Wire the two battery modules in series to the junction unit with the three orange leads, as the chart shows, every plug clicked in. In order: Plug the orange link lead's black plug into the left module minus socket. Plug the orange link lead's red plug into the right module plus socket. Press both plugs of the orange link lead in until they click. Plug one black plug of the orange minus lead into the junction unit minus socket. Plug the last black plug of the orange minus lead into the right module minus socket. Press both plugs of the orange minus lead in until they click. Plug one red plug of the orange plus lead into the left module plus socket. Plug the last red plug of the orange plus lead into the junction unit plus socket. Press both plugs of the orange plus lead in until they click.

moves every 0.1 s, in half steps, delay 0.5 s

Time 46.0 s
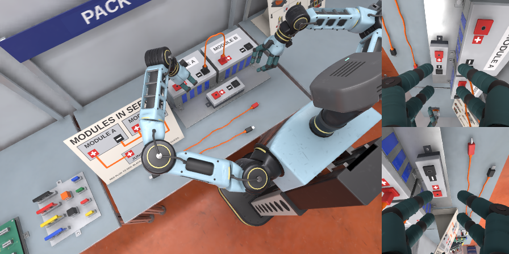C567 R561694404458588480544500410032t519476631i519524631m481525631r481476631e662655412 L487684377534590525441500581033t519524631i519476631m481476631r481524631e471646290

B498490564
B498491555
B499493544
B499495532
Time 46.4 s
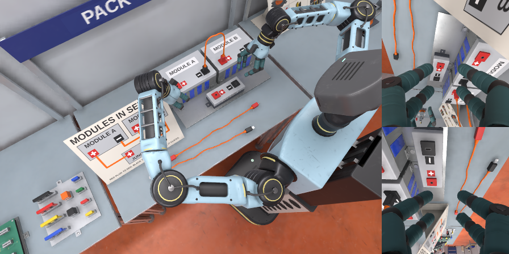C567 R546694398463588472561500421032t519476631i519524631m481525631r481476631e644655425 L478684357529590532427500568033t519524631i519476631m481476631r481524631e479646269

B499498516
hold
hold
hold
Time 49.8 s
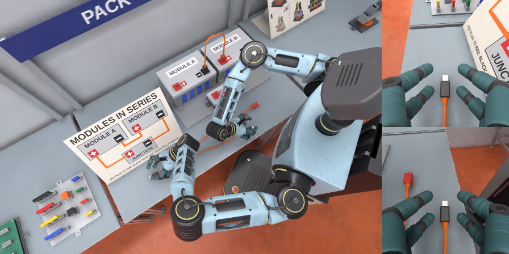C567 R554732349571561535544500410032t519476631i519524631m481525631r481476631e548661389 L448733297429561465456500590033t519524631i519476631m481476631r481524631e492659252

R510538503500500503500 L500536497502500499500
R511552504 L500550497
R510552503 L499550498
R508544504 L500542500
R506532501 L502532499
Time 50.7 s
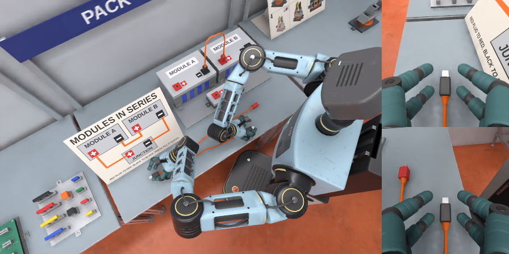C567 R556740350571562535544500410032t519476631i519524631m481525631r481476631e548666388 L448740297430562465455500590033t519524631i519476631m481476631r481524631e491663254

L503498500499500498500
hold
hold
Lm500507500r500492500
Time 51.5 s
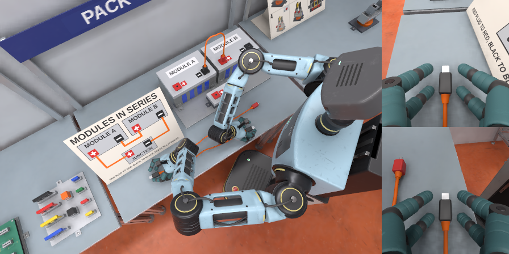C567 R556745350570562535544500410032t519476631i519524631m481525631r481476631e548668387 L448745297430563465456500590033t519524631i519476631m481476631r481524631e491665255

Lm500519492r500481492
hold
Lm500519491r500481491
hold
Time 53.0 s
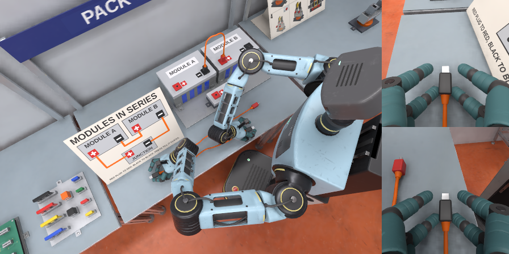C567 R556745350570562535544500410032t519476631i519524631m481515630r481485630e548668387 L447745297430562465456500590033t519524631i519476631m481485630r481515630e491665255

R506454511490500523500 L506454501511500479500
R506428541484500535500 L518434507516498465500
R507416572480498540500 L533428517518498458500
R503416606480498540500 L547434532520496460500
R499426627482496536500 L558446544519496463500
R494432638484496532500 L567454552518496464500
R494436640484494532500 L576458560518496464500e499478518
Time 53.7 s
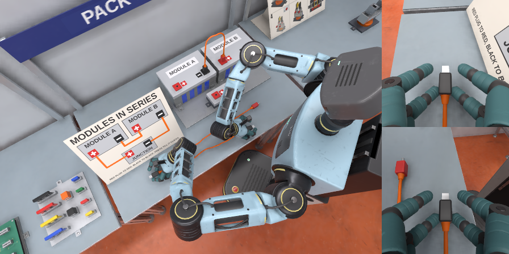C567 R556740351564570532544500410032t519476631i519524631m481515630r481485630e549664391 L448740297436569468455500590033t519524631i519476631m481485630r481515630e491663252

R497436641484494535500 L585460571518494464500e495484529
R499440641484494535500 L592464581519494463500e493488540
R503444636484496535500 L597468592520494460500
R507452628484496535500 L599472600521496461500
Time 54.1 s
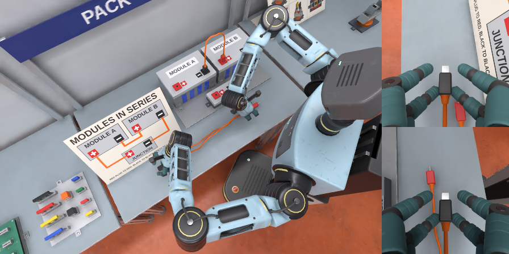C567 R555726370544587522545500411032t519476631i519524631m481515630r481485630e565647413 L457730303455586477454500589033t519524631i519476631m481485630r481515630e493657245

R511458620484496535500 L598476606519496463500
R516466611484496535500 L600482608521496464500
R522472601484498532500 L599486610519498465500
R526478593485498529500 L596490613520498467500
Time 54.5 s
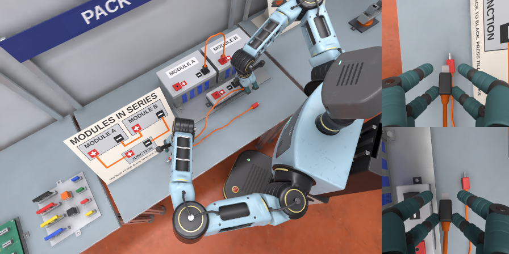C567 R553715396523597512548499412032t519476631i519524631m481515630r481485630e596643431 L472723317476596487451500587033t519524631i519476631m481485630r481515630e493654249

R528480589486498528500 L596492616520498467500e505518582
R529482584486498528500 L594494617520498467500e510520586
R529484578485498529500 L594494617519498468500
R530486575485498529500 L592496618520498470500
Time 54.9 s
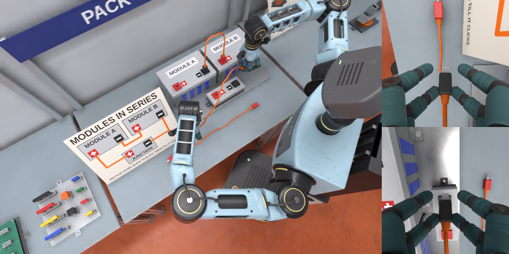C567 R554708417501600500550499414032t519476631i519524631m481515630r481485630e625653435 L490719337498600499449500586033t519524631i519476631m481485630r481515630e491654260

R529486571486500528500 L591496619518498471500
R529486568486500528500e527530482 L591496619518496471500
R528486564485498527500e518528487 L589496621519496473500
R528488559485498527500 L588498619521496471500
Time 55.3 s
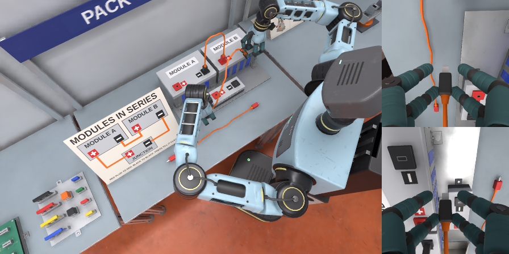C567 R558704433483598489552499414032t519476631i519524631m481515630r481485630e641664432 L507717359517598510448501585033t519524631i519476631m481485630r481515630e492657275

R523496550485498527500 L583508615519498473500
R519510541487500525500 L574520604518498474500
R510526523490500520500 L554534574515498481500
R501536504492500513500 L534542542512496486500
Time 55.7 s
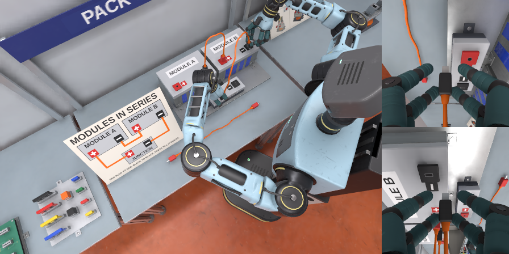C567 R562702447466591479552500415032t519476631i519524631m481515630r481485630e648671428 L523717382534592520447501585033t519524631i519476631m481485630r481515630e496663292

R498526494 L517532515
L507516502505498496500
L502504499
hold
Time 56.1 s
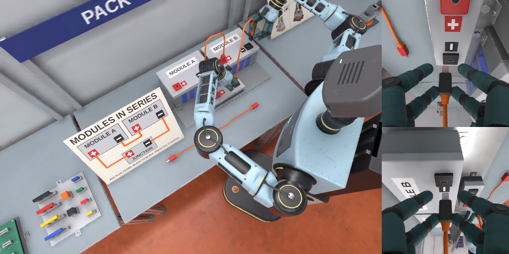C567 R566702456452582469554500416032t519476631i519524631m481515630r481485630e650674426 L537718403549582529447501585033t519524631i519476631m481485630r481515630e506670308

hold
hold
hold
R498498494 L501498494
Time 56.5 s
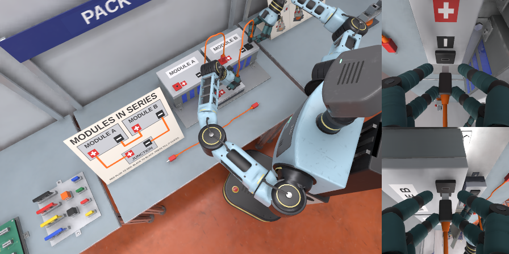C567 R565707456449579467554500416032t519476631i519524631m481515630r481485630e651676425 L540723407552578533446501584033t519524631i519476631m481485630r481515630e510675311

R498496491 L500498493
hold
hold
hold
R500508497500500503500 L500510497
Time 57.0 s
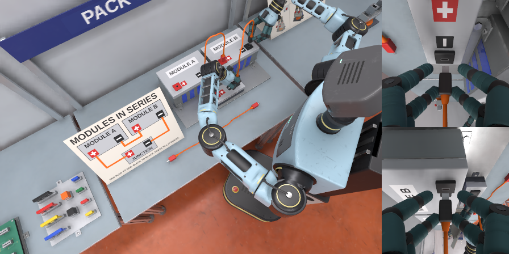C567 R565707456449579467554500416032t519476631i519524631m481515630r481485630e651676425 L540723407552578534446500584033t519524631i519476631m481485630r481515630e510676311

R500518497 L502520496500502503500
R500522497 L502524496
R500520497501500502500 L502522496
R500518497 L502520496
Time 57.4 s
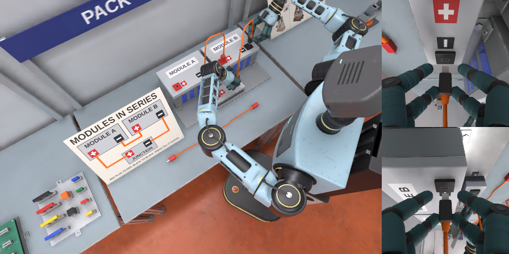C567 R565706455449579467554500416032t519476631i519524631m481515630r481485630e651676425 L539723407552578534446500584033t519524631i519476631m481485630r481515630e510676311

R499516496 L502518496
L500514497
R499510498 L500510500498500501500
hold
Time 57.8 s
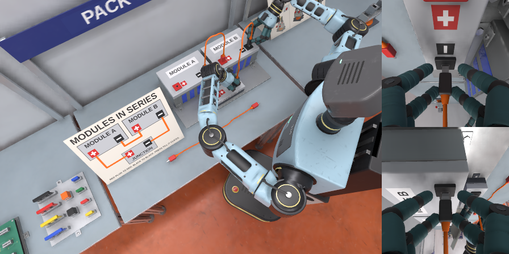C567 R565710456448579467554500416032t519476631i519524631m481515630r481485630e652676425 L539727406552579533446500584033t519524631i519476631m481485630r481515630e511677311

hold
hold
Rm500485494r500515494 L500504497m500515493r500485493
Rm500494498r500506498 Lm500506498r500494498
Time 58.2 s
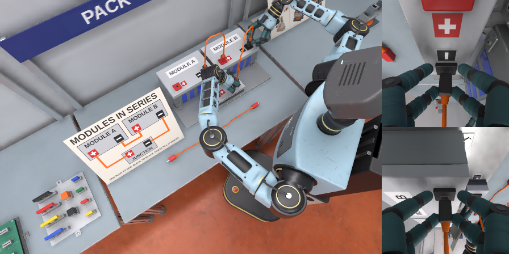C567 R565712455447578467554501416032t519476631i519524631m481515630r481485630e652676424 L539729406552579533446500584033t519524631i519476631m481485630r481515630e511678311

Rt500501500i500499500m500499500r500501500 Lt500499500i500501500m500501500r500499500
R500496497t500502500i500498500m500499500r500501500 L503496498t500498500i500502500m500501500r500499500
R500488497m500499500r500501500 L504488499m500501500r500499500
R500482497 L504482499
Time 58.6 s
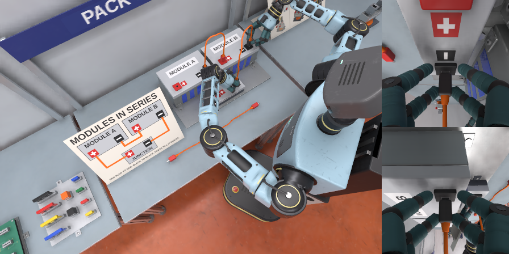C567 R565712455447578467554501416032t519476631i519524631m481515630r481485630e652676425 L539729406552579533446500584033t519524631i519476631m481485630r481515630e511678312

R501480494 L504480499
R501484494m500497499 L503484498
Rr500503499 Lm500503499r500497499
R502496496r500502499 Lm500502499r500498499
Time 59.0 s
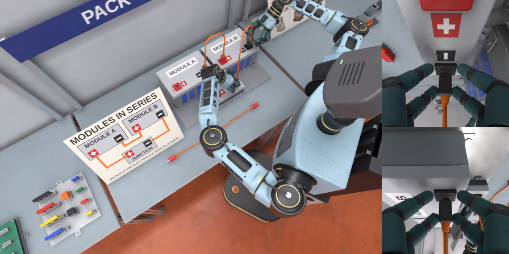C567 R565712455447578467554501416030t519477631i519523631m481517630r481483630e652676425 L539729406552579533446500584030t519523631i519477631m481483630r481516630e511678312

Rm500504500r500497500 Lm500496500r500504500
Lm500494501r500506501
Rr500495500 Lm500505502r500495502
Rm500503501r500496501 Lm500519492r500481492
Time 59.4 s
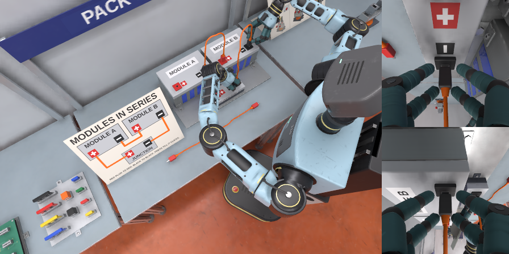C567 R565709455447578467554501416029t519477631i519522631m481516630r481484630e652676425 L540726407551579533446500584029t519522631i519478631m481484630r481516630e511677312

Rm500503501r500497501 Lm500519492r500481492
Rr500498501 Lm500519491r500481491
Lm500519490r500481490
Rr500499500
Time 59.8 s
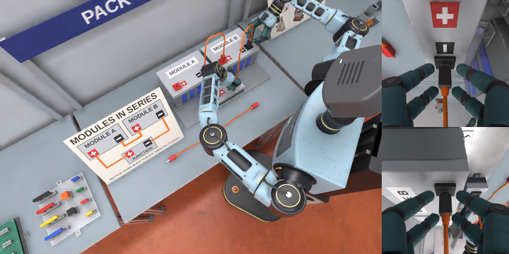C567 R565709455447578467554501416029t519477631i519522631m481518630r481483630e652676425 L540726407552579533446500584029t519522631i519478631m481481630r481518630e511676312

R500498497m500501500r500499500
hold
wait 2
Rm500489500r500512500
Rm500480493r500520493
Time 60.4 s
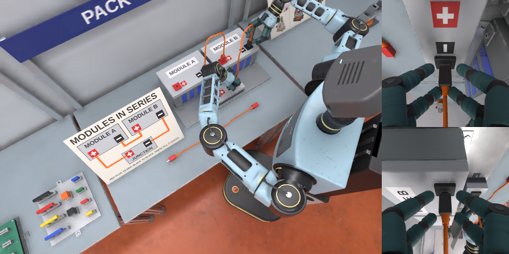C567 R565709455447578467554501416029t519477631i519522631m481521631r481479631e652676425 L540726407552579533446500584029t519522631i519478631m481489629r481511629e511676312

Rm500480493r500520493
Rm500481491r500519491
Rm500481491r500519491
hold
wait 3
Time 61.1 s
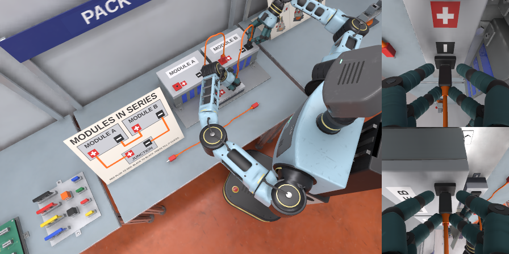C567 R565709455447578467554501416029t519477631i519522631m481512629r481489629e652676425 L540726407552579533446500584029t519522631i519478631m481489629r481511629e511676312

R500502497 L503502498
R498506497 L505506496
R498512497 L506512498
R499516496499500498500 L504516499
R500516497 L503516500
Re497504502
L502514499
hold
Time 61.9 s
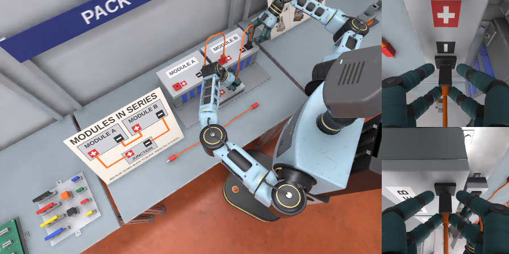C567 R564709455447578467554501416029t519477631i519522631m481511629r481489629e652676425 L540726407552579533446500584029t519522631i519478631m481489629r481511629e511677312

Rr500517492
hold
R500516500 L499516498
R498520501 L499518498
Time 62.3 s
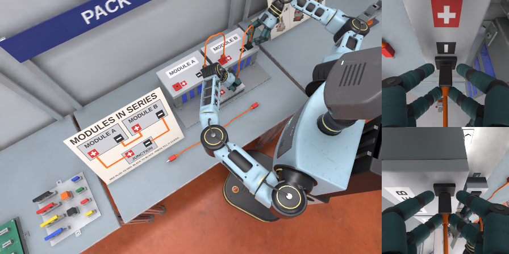C567 R564710455447578467554501416029t519477631i519522631m481511629r481490629e652676425 L541727407552579534446499584029t519522631i519478631m481489628r481510628e512677312

R500524500 L499522498
R500526500 L499524498
L500524500
hold
R500512500 L499510498
R500506500 L498504497
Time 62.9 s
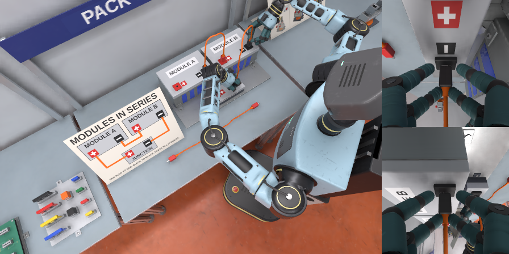C567 R564710455446578467554501416029t519477631i519522631m481511629r481490629e652676425 L541727407552578534446499584029t519522631i519478631m481490628r481511628e512678312

R501498502 L498498497
R503494500 L498492497
R502492499 L496492495
hold
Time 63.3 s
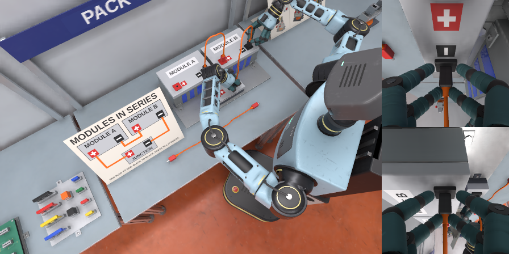C567 R564711455446577467554501416028t519478631i519522631m481510629r481490629e652676425 L541728407552578534446499584029t519522631i519478631m481490628r481511628e512678313

hold
hold
R503494498m500490496r500509496 L498494494t500502500i500498500m500484503r500516503
Rm500501500r500500499 L498492494m500481503r500519503
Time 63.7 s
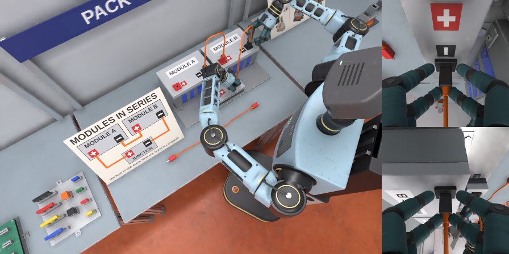C567 R564710455447578466554500416028t519478631i519522631m481511629r481490629e652676425 L540728407552579533446500584029t519522631i519478631m481489628r481511628e512678312

R504492499t500498500i500502500m500502500r500498500 L497492492m500480503r500521503
R508490501t500496500i500504500m500504500r500496500 L497494492m500492501r500509501
R519482508t500498500i500502500 L486484488m500501500r500499500
R529468515502500499500m500508500r500491501 L476472478
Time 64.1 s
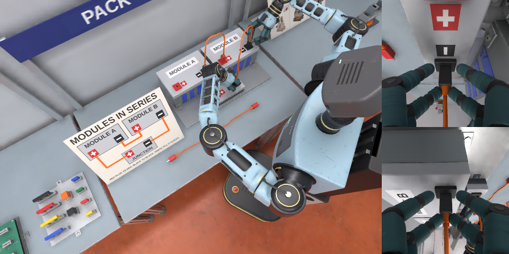C567 R565710456448579467554500416028t519478631i519522631m481512630r481490629e652676425 L540728407551579532446500584029t519522631i519478631m481489629r481511628e511677312

R543442523506500491500t500501500m500508501r500491501 L468456451498500504500
R549424525511498482500m500507501r500492501e487488510 L466444423496500508500
R544428522516500475500r500495501 L477444394494500512500
R532446516516500475500r500497501 L491452376491502514500
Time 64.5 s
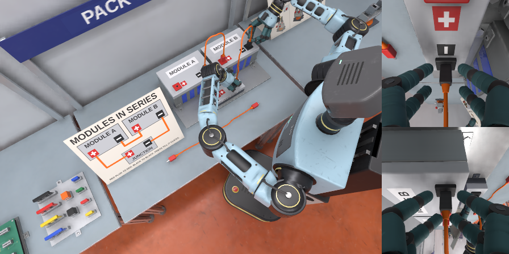C567 R565709456448579467554500416033t519475631i519524631m481515630r481487629e652676425 L539726406551579533446500584033t519524631i519476631m481472632r481529631e511677311

R519472508511500482500r500498501 L503464372487502515500
Rm500501500 L506474380487502515500
L506484402488502511500
L504490426492502509500
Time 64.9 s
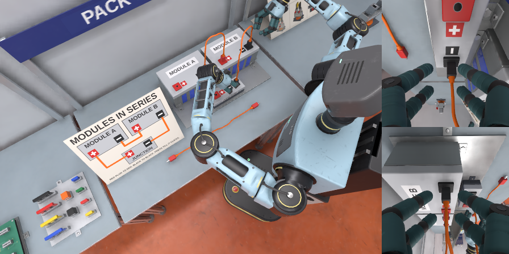C567 R573699461453583470554500416033t519475631i519525631m481522631r481479630e652675425 L534718397548581532446499584033t519524631i519476631m481475632r481525631e504673304

L502496456
hold
L502500493
hold
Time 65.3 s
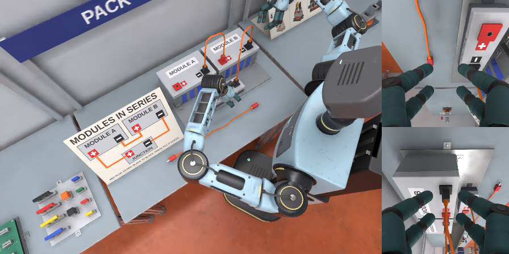C567 R576694463461589476554500416033t519476631i519525631m481524631r481476631e649672427 L534712375540588527446499584033t519524631i519476631m481475632r481525631e494664287

hold
hold
B500503496
B500508487
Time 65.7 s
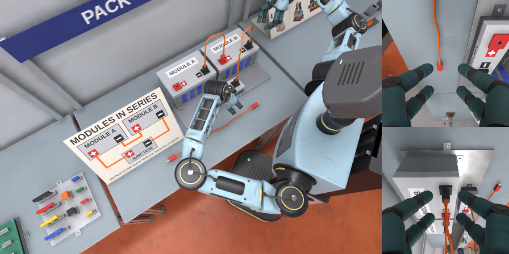C567 R576694463461589476554500416033t519476631i519525631m481524631r481476631e649672427 L534711368538589525446499584033t519524631i519476631m481475632r481525631e492662280

B501513477
B501518469
B502524461
B502529452
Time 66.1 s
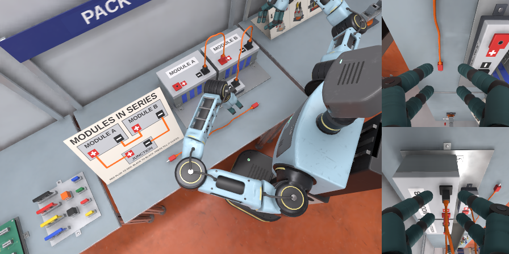C567 R577694463461589476554500416033t519476631i519525631m481524631r481476631e649672427 L534711368538589524447500585033t519524631i519476631m481475632r481525631e492662281

B503533445
B504536438
B504539433
B504542428
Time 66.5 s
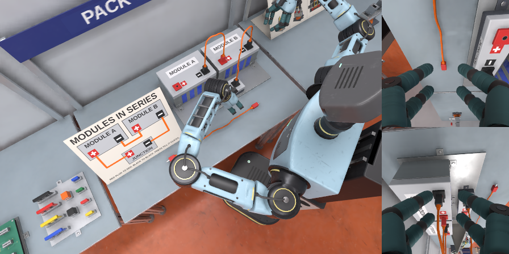C567 R585694459460589479547500412033t519476631i519525631m481524631r481476631e654672419 L536711367540589521453500588033t519524631i519476631m481475632r481525631e488662283

B505545424
B505546422
B505547420
B505547420
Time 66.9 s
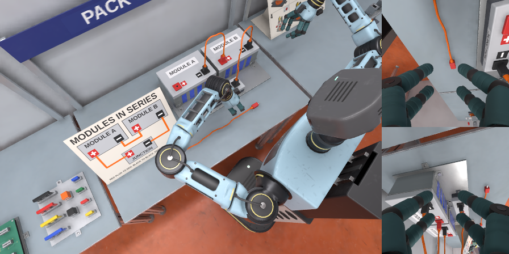C567 R603694447457589486531500405033t519476631i519525631m481524631r481476631e663672398 L538711366543589514470500595033t519524631i519476631m481475632r481525631e477662290

B506547420
B505546422
B505545425
B504542429
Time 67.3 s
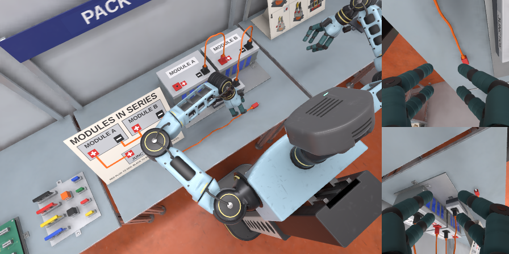C567 R624694427455589497508500400033t519476631i519525631m481524631r481476631e671672365 L542711363545589503493500600033t519524631i519476631m481475632r481525631e465662304

B504539433
B504536439
B503532446
B502527453
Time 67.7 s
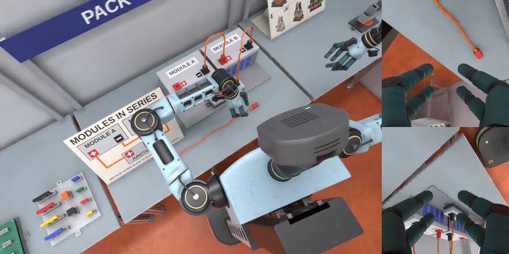C567 R640694402455589508484500401033t519476631i519525631m481524631r481476631e670672330 L544712360544589492517500599033t519524631i519476631m481475632r481525631e456662321

B502523461
B501518470
B500513479
B500507488
